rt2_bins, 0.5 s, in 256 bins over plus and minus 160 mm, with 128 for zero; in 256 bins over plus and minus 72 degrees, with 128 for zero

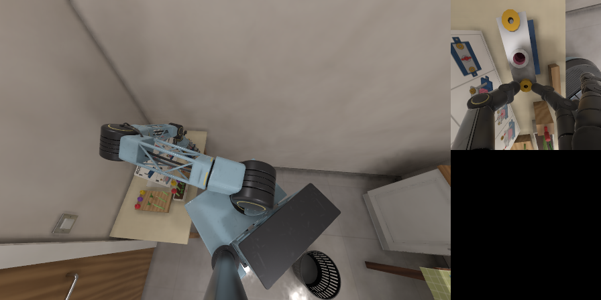R 687 80 112, 0 0 -100, -81 -58 0, 21, tips 0 -23 175, 30 110 169, 0 21 178, -30 110 169. Base. Camera -5 164 1180, 41 -29 -86, -58 -82 0

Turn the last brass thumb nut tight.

0 129 128 128 127 128 50 246 128 128 128 128 122 132 128 128 128 128 122 132 128 128 128
